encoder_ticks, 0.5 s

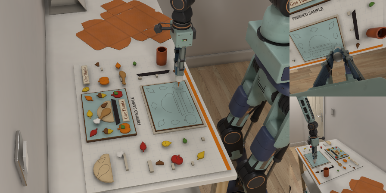R joints -1 30 -18 134 29 19 -43, 355 -89 108, 0 1 -100, -1 -100 -1, 30. Torso joints 440. Base. Camera 711 1060 1018, -14 -74 -66, -98 20 -1
2037,2390,1840,3576,2384,2269,1563,30,440,0,0,2048

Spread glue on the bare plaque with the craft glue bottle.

1949,2365,1837,3611,2386,2257,1640,26,440,0,0,2048
